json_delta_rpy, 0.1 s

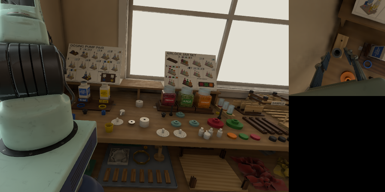R 612 346 1013, 24 16 -96, 57 -82 1, 57. Base. Camera -255 -218 1289, 94 -4 -35, -2 -100 8

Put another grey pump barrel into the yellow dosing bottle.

{"arm": {"position": {"x": -0.1, "y": 0.3, "z": -0.4}}}
